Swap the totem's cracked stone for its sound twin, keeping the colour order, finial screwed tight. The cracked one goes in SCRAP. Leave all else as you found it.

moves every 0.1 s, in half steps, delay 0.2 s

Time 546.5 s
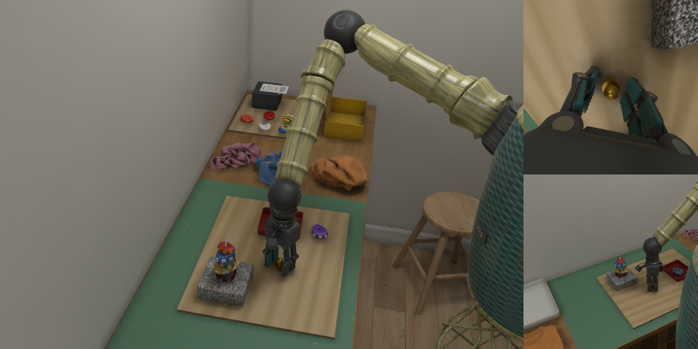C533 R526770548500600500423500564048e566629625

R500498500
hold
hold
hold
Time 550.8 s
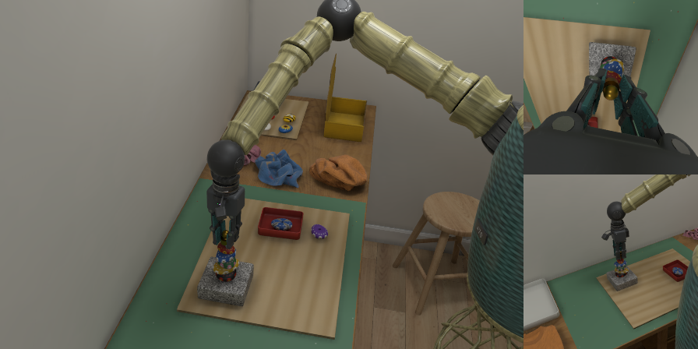C533 R489731529500600500408500539024e558614608

hold
R500504500
R500508500
R500506498
hold
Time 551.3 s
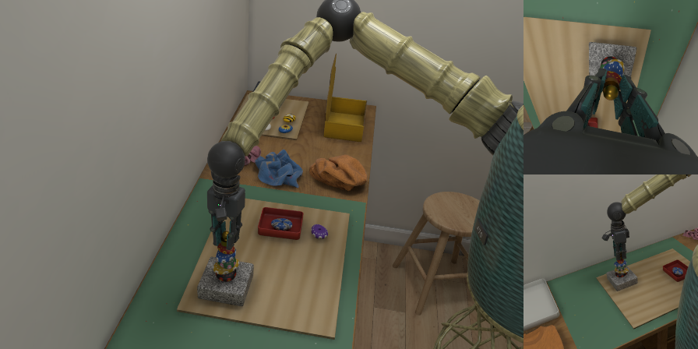C533 R489731529500600500408500539024e558614608

hold
R500502498
R500504498
R500506498
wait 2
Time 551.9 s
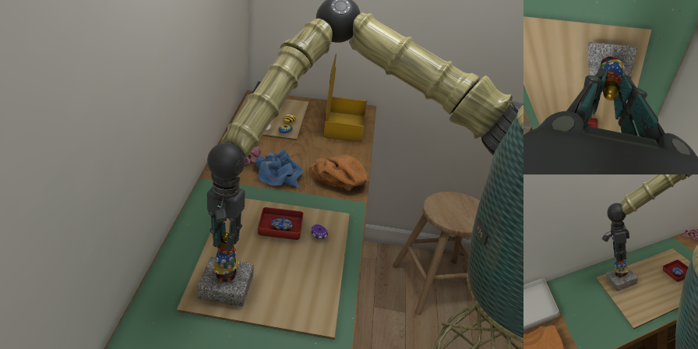C533 R489732529500600500408500539024e557615608

R500506500500542500500
R500506500500584500500
R500506498500600500500
R500506500500600500500
R500506500500600500500
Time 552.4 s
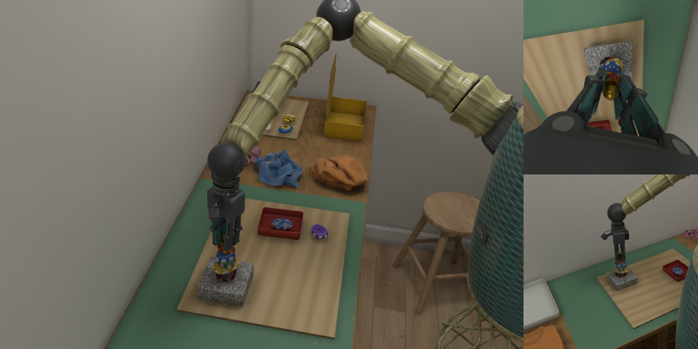C533 R489732529500600500425500566024e557613606

R500506500500600500500
R500504500500602500500
R500504500500602500500
R500506500500602500500e497464459
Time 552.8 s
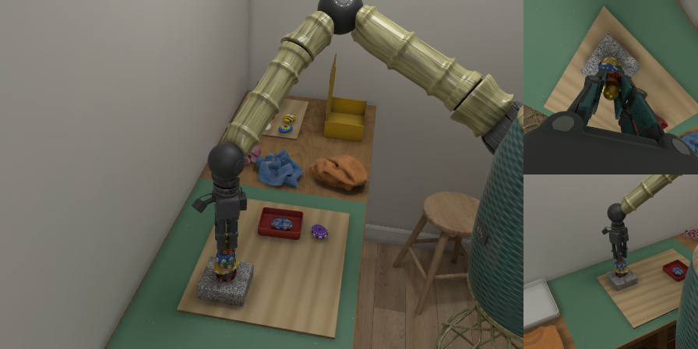C533 R489733529500600500490500599024e557607601

R500506500500600500500
R500506500500600500500
R500506500500602500500
R500504500500602500500
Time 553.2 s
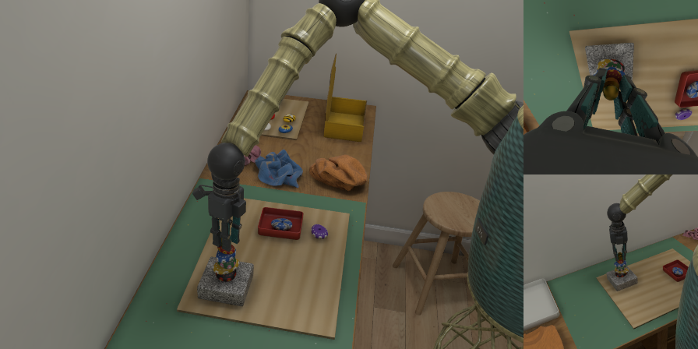C533 R489733528500600500561500579024e557599593

R500504502500602500500
R500504502500600500500e500462437
R500504502500602500500
R500504500500602500500
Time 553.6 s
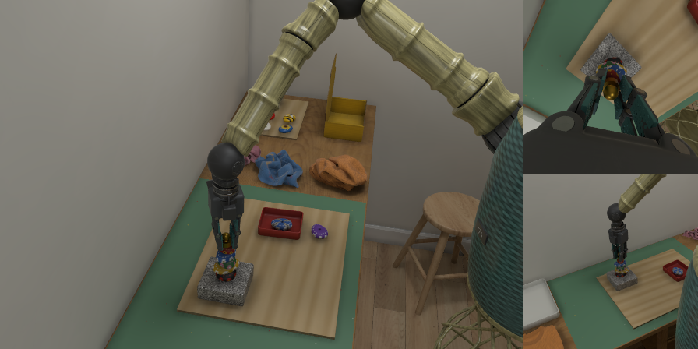C533 R489733528500600500599500515024e557591583

R500504502502594500500
R500504502502558500500
hold
hold
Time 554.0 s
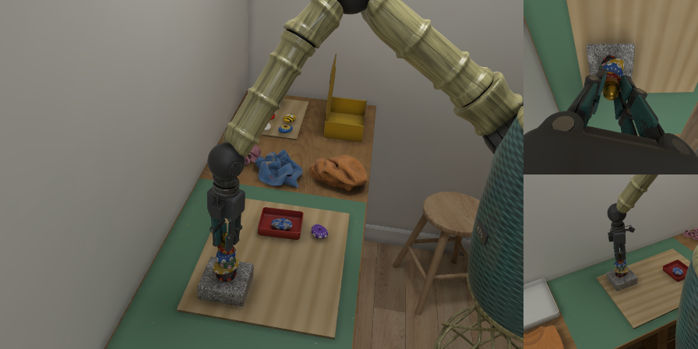C533 R489733528500600500583500444024e557584569

hold
R500504502500500500513
hold
hold
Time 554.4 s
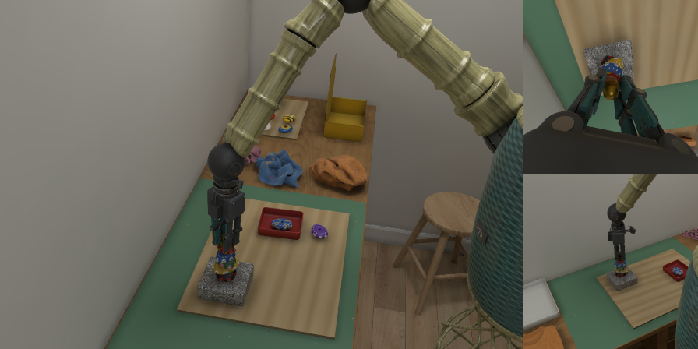C533 R489733528500600500578500437024e557583567

hold
R500500498502476500500
R500500498502434500500
R500500500500406500500
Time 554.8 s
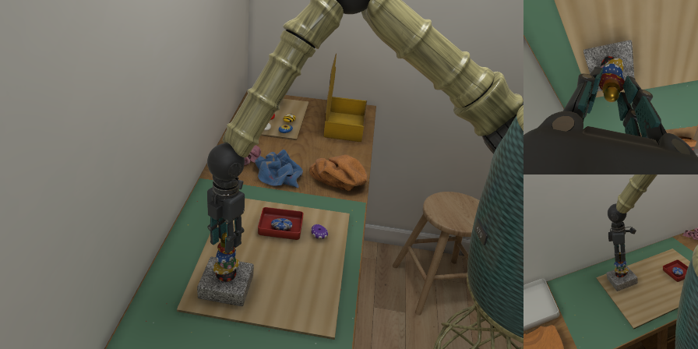C533 R489733529500600500578500437038e557583568

R500498502500396500500
R502498500500396500500
R503498496500394500500
R500498498500396500500
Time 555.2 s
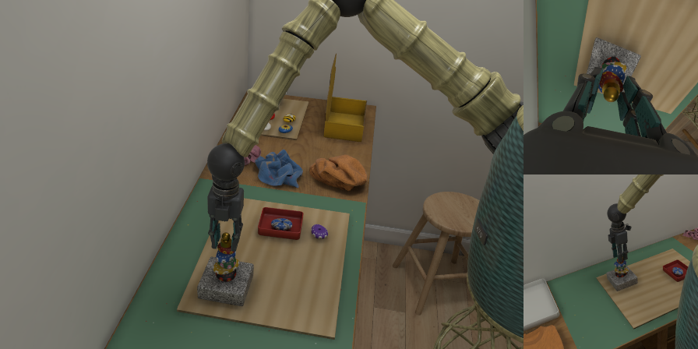C533 R489733529500600500600500495038e557589579

R500498500500394500500e501536547
R500498500500394500500
R501500496500396500500
R500500498500396500500
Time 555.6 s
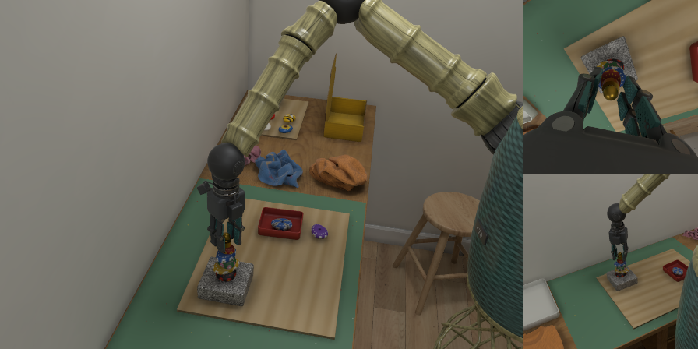C533 R489733529500600500572500569038e557598592

R500500500500394500500
R502500500500396500500
R502502498500396500500
R500500498500396500500
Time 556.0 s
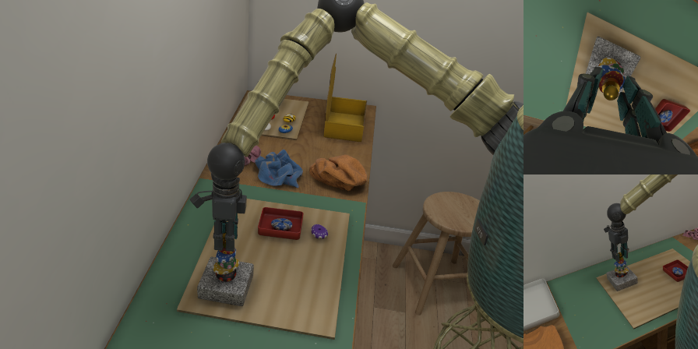C533 R489733528500600500500500600038e557606601

R500500498500394500500
R500500498500396500500
R500500500500398500500
R500500498500400500500
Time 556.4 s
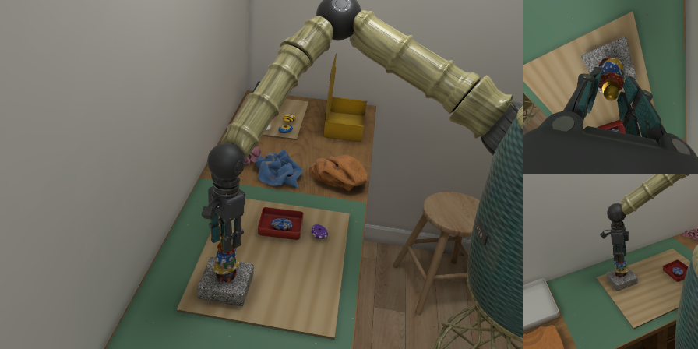C533 R489733528500600500428500569038e557613607

R500500498500400500500
R500500498500400500500
R500500500502400500500
R502500500500400500500
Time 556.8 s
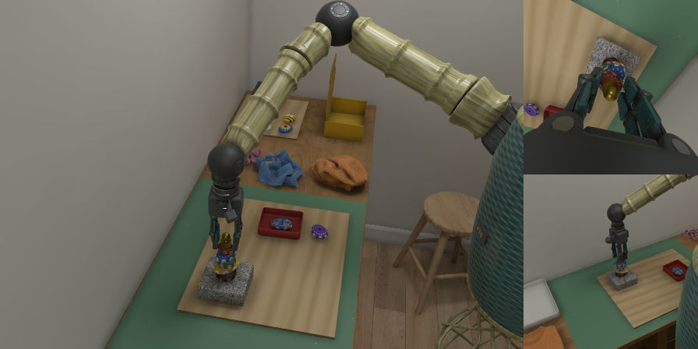C533 R489733528500600500400500498038e557619611

R502500498500400500500
R500498498500398500500
R500500500500400500500
R500500500500400500500
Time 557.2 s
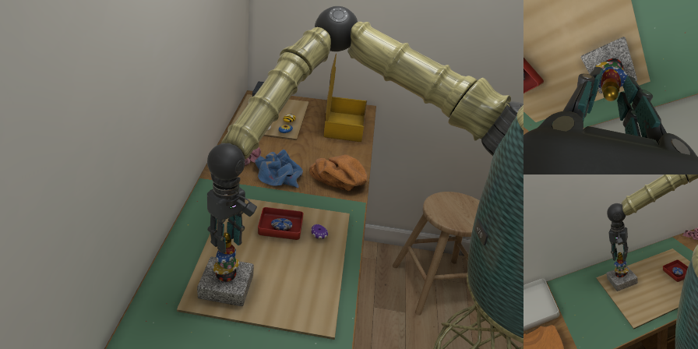C533 R489733528500600500429500429038e558623613

R500500498500400500500
R500500498500404500500
R500500500500438500500
hold
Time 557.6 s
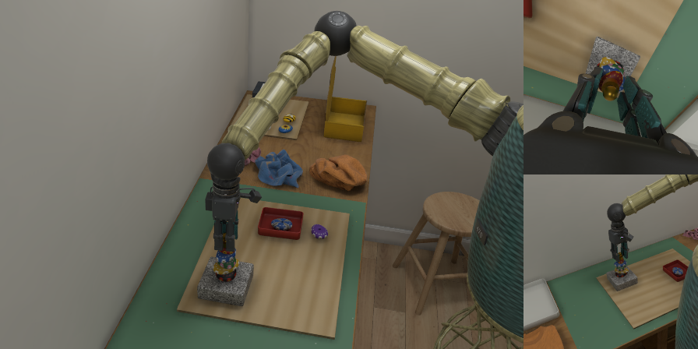C533 R489733529500600500489500401038e558627615

hold
R500498498502500500500
hold
R500500498500500500477
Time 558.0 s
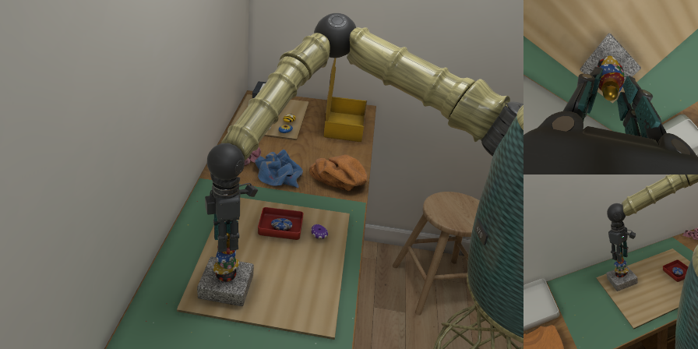C533 R489733529500600500526500403038e558628616

hold
hold
hold
R500498498500504500500
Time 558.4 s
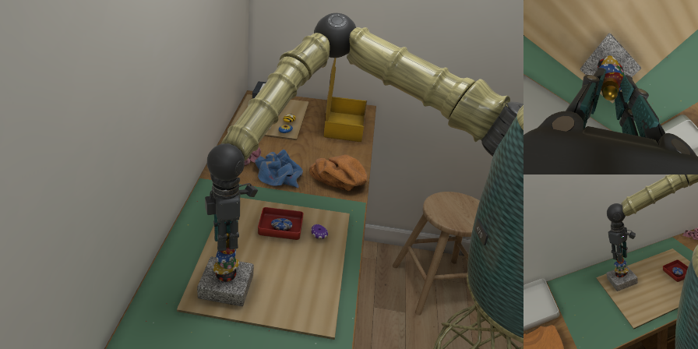C533 R489733529500600500526500403025e558628615

R500498498500538500500
R500498498500580500500
R500498498500598500500
R500498498500600502500
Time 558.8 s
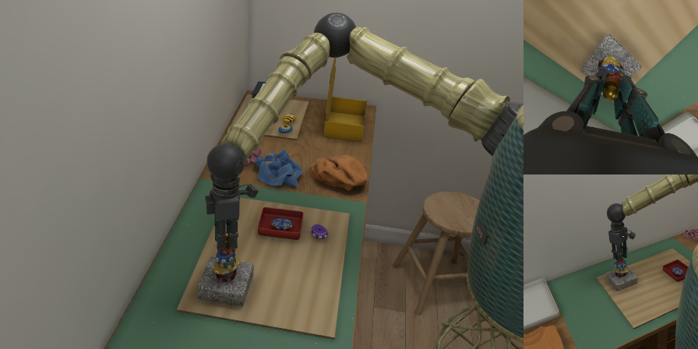C533 R489733529500600500514500401025e558628615

R500498498500602502500
R500498498500600500500
R500498498500602500500
R500498498500602500500
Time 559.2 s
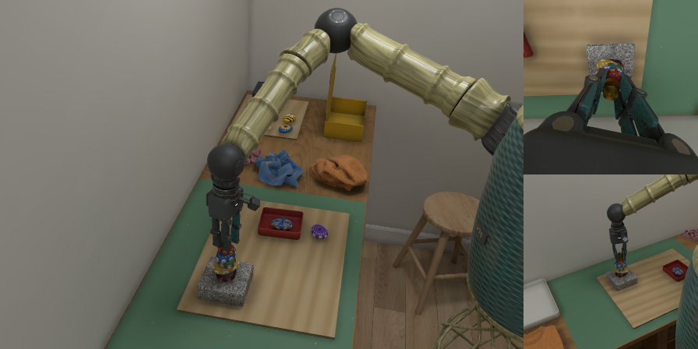C533 R489733529500600500442500419025e557624613

R500498498500600500500
R500500498500602502500
R500500498500600502500
R500500498500602500500
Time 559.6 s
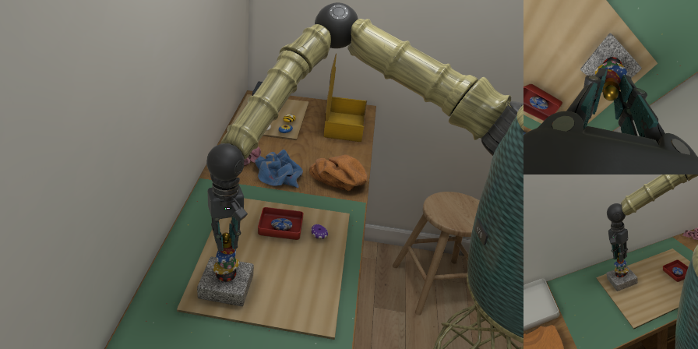C533 R489733529500600500401500483025e557619611

R500500498500600500500
R500500498500602500500
R500500498500602500500
R500500498500602500500
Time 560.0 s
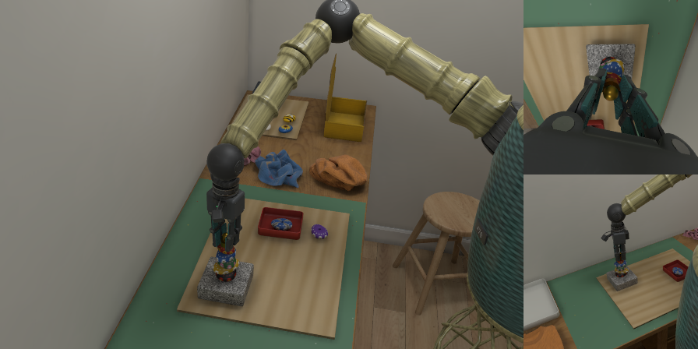C533 R489733529500600500418500557025e557614607

R500500498500604500500
R500498498500606500500
R500498498500608500500
R500498498500606500500
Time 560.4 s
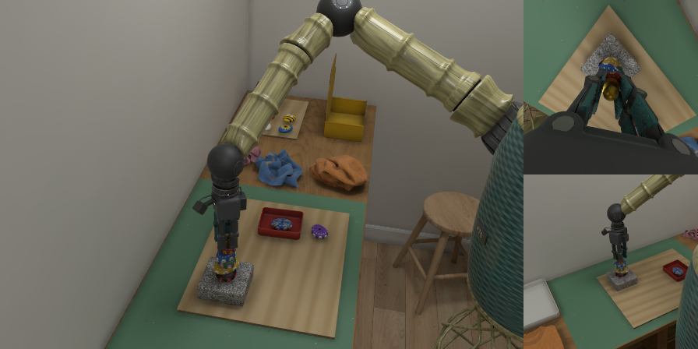C533 R489733528500600500482500598025e557608602

R500498498500606500500
R500498498500606500500
R500498498500606500500e500456449
R500498498500606500500
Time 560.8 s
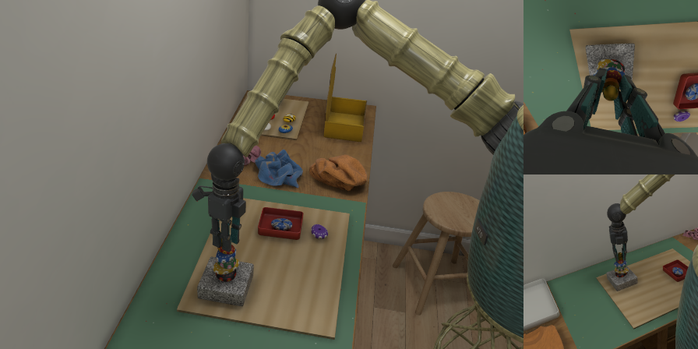C533 R489733528500600500560500580025e557601595

R500498498502606500500
R500498500502606500500
R500498500500608500500
R500498500500606500500
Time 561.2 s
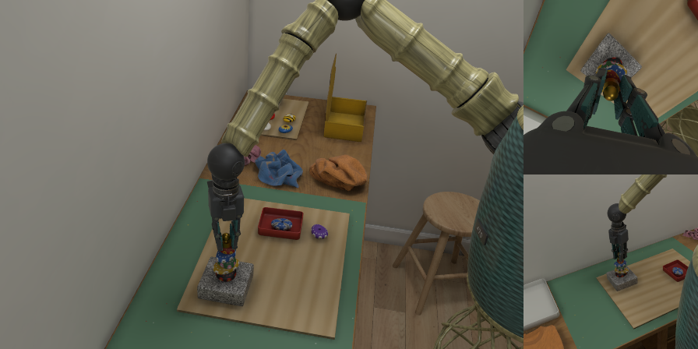C533 R489733528500600500599500512025e557592584

R500496500500592500500
R500496500502552500500
R500496500502514500500
hold
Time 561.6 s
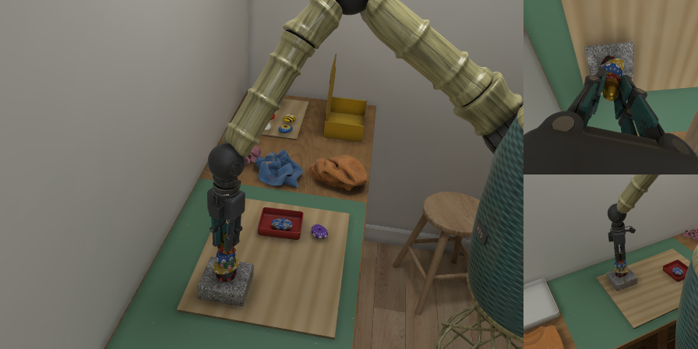C533 R489733528500600499579500439025e557585571

hold
R500496500502500500513
hold
hold
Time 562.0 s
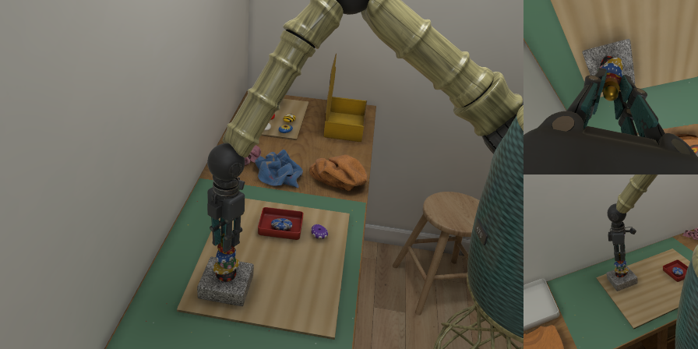C533 R489733528500600500575500434025e557584569

hold
R500502498500486500500
R500502498500444500500
R500500500500408500500
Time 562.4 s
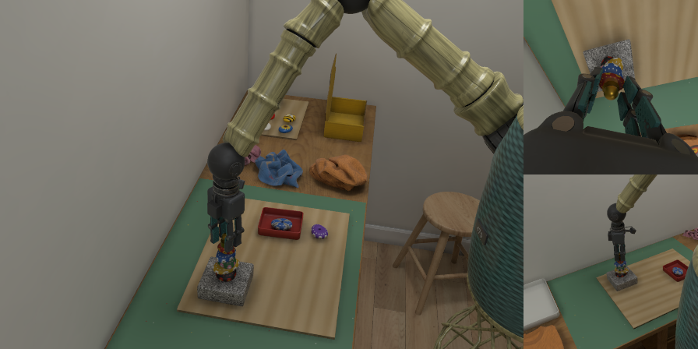C533 R489733528500600500575500433038e557584569

R500500502500396500500
R500500500500394500500
R502500498500392500500e499538557
R500500498500392500500
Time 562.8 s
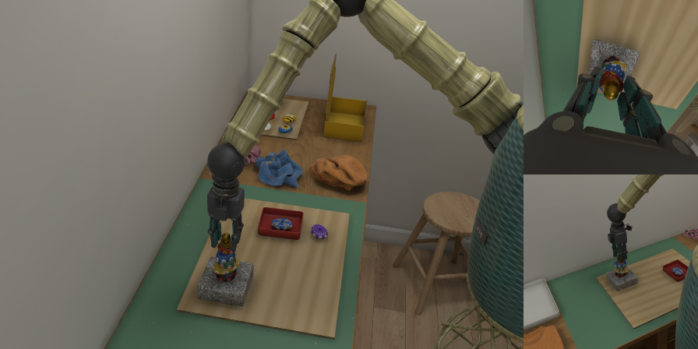C533 R489733528500600500599500486038e557589580

R500500498500394500500
R500500500500394500500
R502500500500394500500
R500500498500392500500
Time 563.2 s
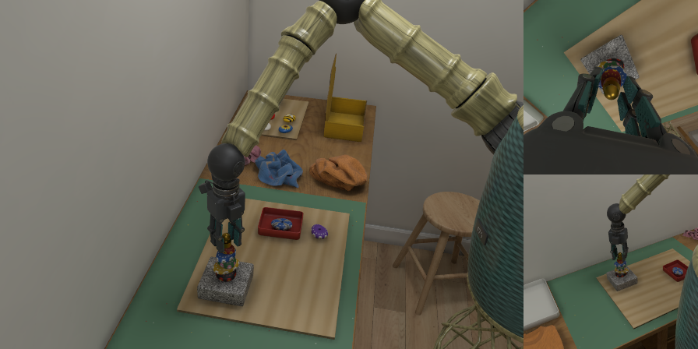C533 R489733528500600500577500563038e557598592

R500500498500394500500
R500500498500394500500
R500500500500396500500
R500500500500398500500
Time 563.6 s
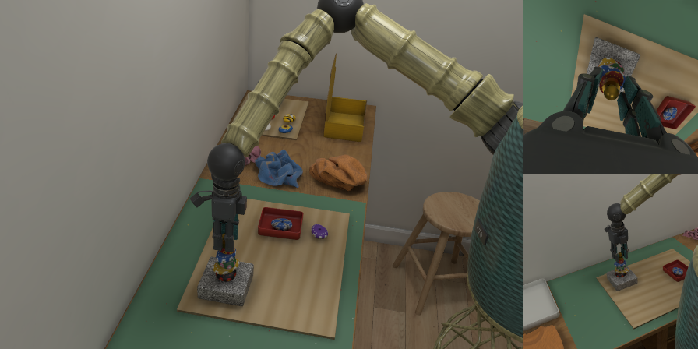C533 R489733528500600500506500600038e557607601

R502500498500400500500
R502500498500398500500
R500500500500398500500
R500500498500398500500
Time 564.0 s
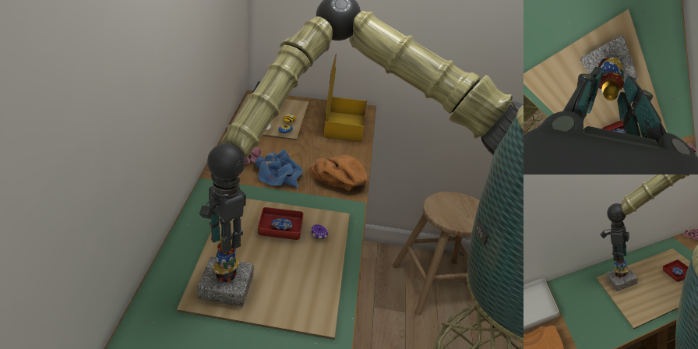C533 R489733528500600500434500575038e557613607

R500500500500398500500
R500500498500398500500
R500500498502398500500
R500500498500398500500
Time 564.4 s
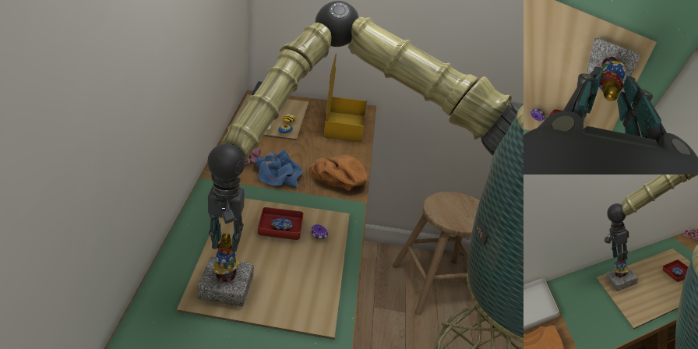C533 R489733528500600500400500507038e557619611

R500500500500400500500
R500500500500398500500
R502500498500396500500
R500498498500398500500
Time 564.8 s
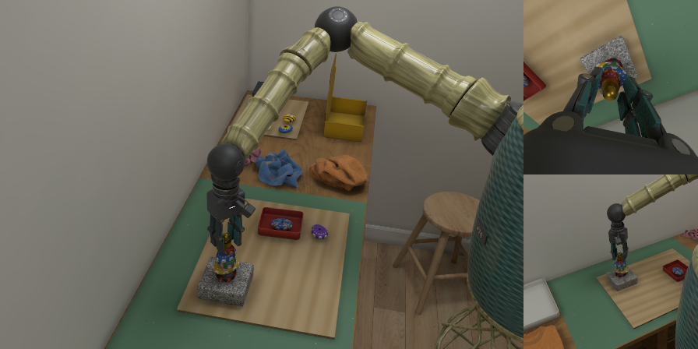C533 R489733528500600500424500435038e558624613

R500500500500398500500
R500500498500398500500
R500500500502418500500
R500498500502460500500
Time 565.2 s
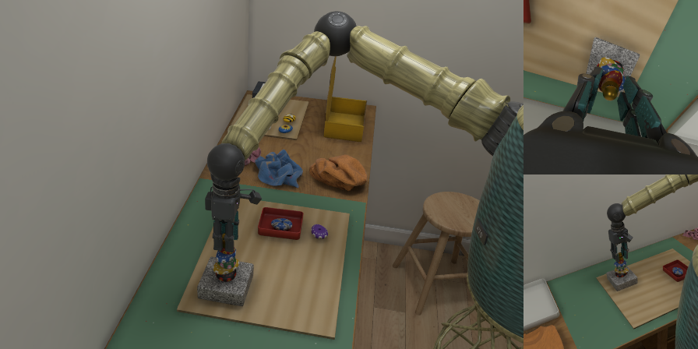C533 R489733528500600500493500400038e558627615

R500498498500490500500
hold
hold
R500500500500500500477
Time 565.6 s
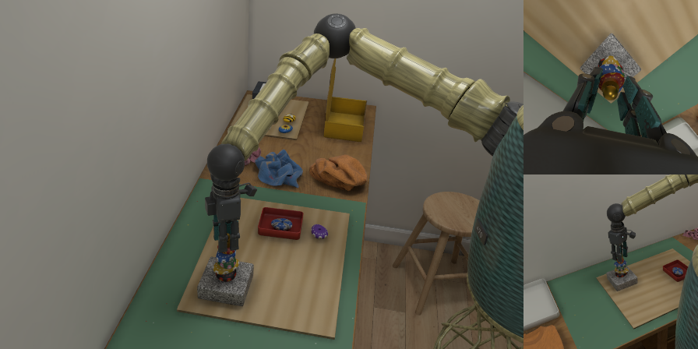C533 R489733528500600500531500405038e558629616

hold
hold
hold
hold
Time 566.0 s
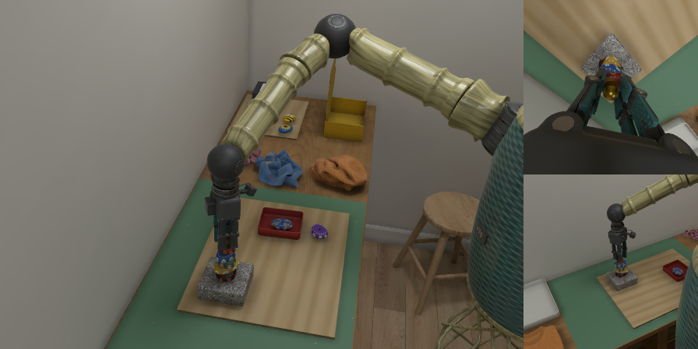C533 R489733529500600500531500405025e558629616

hold
R502500498500520500500
R502500498500562500500
R502500498500590500500
R502500498500600500500
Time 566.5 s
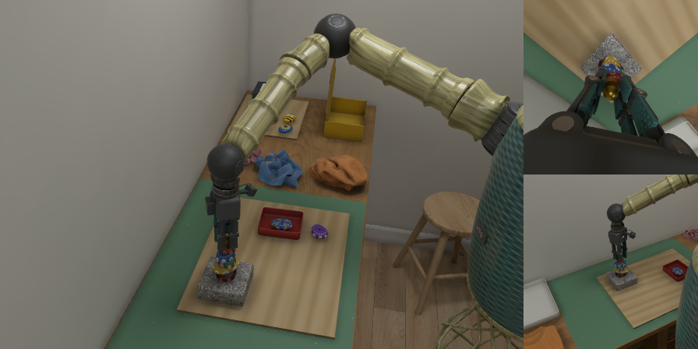C533 R489733529500600500525500403025e558628616

R502500498500602500500
R502498498500602500500
R502498498500602500500
R502498498500604500500
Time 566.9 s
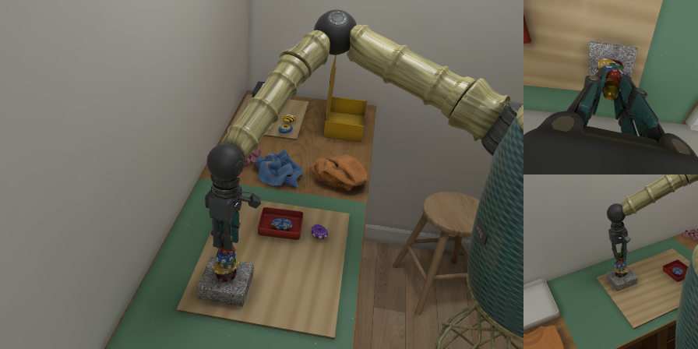C533 R489733529500600500454500411025e558625614

R502498498500602500500
R500500498500602500500
R500500498500602500500
R500500498500600500500
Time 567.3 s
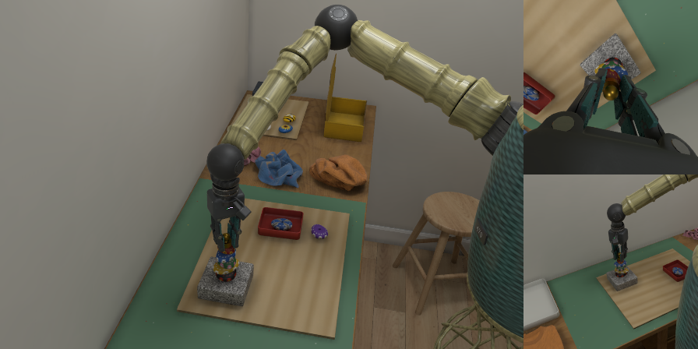C533 R489733529500600500405500468025e557621612

R500500498500602500500
R500500498500602500500
R500500498500602500500
R500500498500602500500
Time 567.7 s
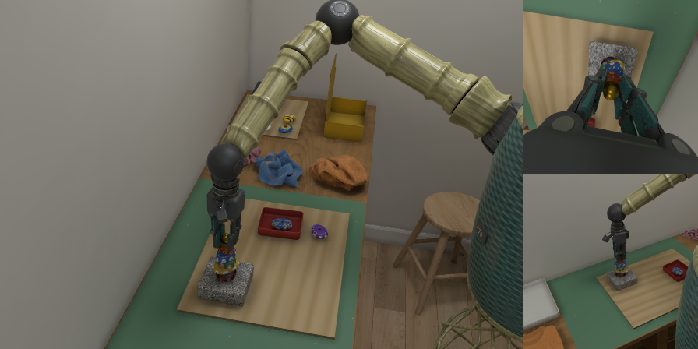C533 R489733529500600500410500544025e557616608

R500500498500606500500
R500500498500606500500
R500500498500604500500
R500500498500606500500
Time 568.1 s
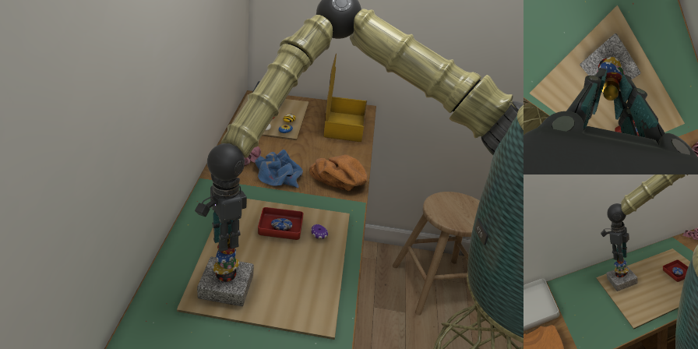C533 R489733529500600500469500595025e557610604

R500500498500606500500
R500498500500606500500
R500498500500604500500
R500498500500606500500
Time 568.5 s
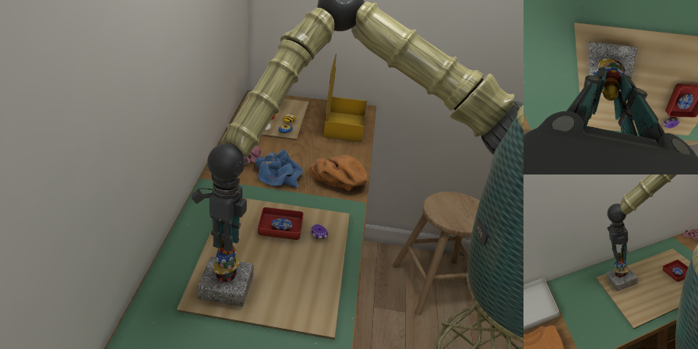C533 R489733528500600500548500588025e557603598

R500498500502606500500
R500498500502608500500
R500498500500608500500
R500498500500604500500
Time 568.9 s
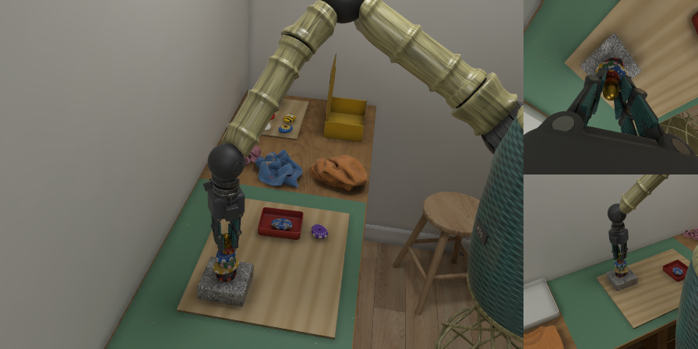C533 R489733528500600499596500527025e557595588

R500498500500604498500e500460427
R500498500502572498500
R500498500502530500500
hold
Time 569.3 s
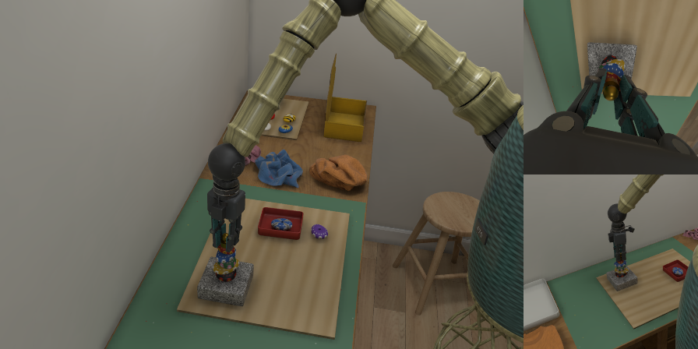C533 R489733528500600499585500448025e557586575

hold
R500498500502498500513
hold
hold
